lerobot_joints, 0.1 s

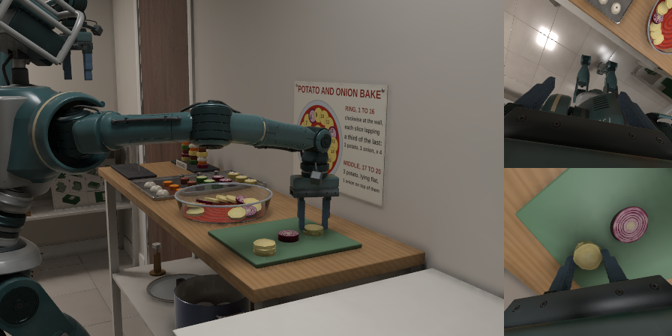R joints 103 63 -117 62 -77 79 -57, 495 -536 35, -1 0 -100, -80 59 1, 47. L joints 157 39 -100 108 -31 105 -108, 252 142 389, 0 0 -100, 0 -100 0, 110. Torso joints 377. Base. Camera -504 -1318 420, 70 69 -19, 70 -71 0
{"right_j1.pos": 102.8, "right_j2.pos": 63.1, "right_j3.pos": -117.4, "right_j4.pos": 62.2, "right_j5.pos": -77.5, "right_j6.pos": 79.3, "right_j7.pos": -57.1, "right_grip.pos": 43, "left_j1.pos": 156.7, "left_j2.pos": 39.3, "left_j3.pos": -100.5, "left_j4.pos": 107.7, "left_j5.pos": -30.8, "left_j6.pos": 104.9, "left_j7.pos": -108.0, "left_grip.pos": 100, "t1.pos": 376.7, "forward.pos": 0.0, "left.pos": 0.0, "turn_left.pos": 0.0}

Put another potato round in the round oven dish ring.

{"right_j1.pos": 103.3, "right_j2.pos": 63.3, "right_j3.pos": -117.3, "right_j4.pos": 62.7, "right_j5.pos": -77.7, "right_j6.pos": 79.8, "right_j7.pos": -56.8, "right_grip.pos": 41, "left_j1.pos": 156.7, "left_j2.pos": 39.3, "left_j3.pos": -100.5, "left_j4.pos": 107.8, "left_j5.pos": -30.8, "left_j6.pos": 104.9, "left_j7.pos": -108.0, "left_grip.pos": 100, "t1.pos": 376.7, "forward.pos": -0.1, "left.pos": -0.1, "turn_left.pos": 0.0}
